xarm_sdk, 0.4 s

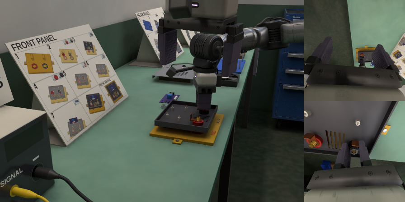R 491 -324 61, 0 0 -100, 8 -100 0, 23. L 547 114 294, 1 -5 -100, 87 -49 4, 94. Camera 585 619 410, 6 -94 -34, -100 -7 0
right.set_servo_cartesian([490.6, -324.2, 61.0, 179.8, -0.1, 4.8])
right.set_gripper_position(209)
left.set_servo_cartesian([547.1, 113.8, 294.3, 177.9, 2.1, 60.5])
left.set_gripper_position(850)

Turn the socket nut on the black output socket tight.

right.set_servo_cartesian([488.0, -321.0, 60.9, 180.3, -0.2, 58.7])
left.set_servo_cartesian([547.1, 113.7, 294.3, 177.9, 2.1, 60.6])
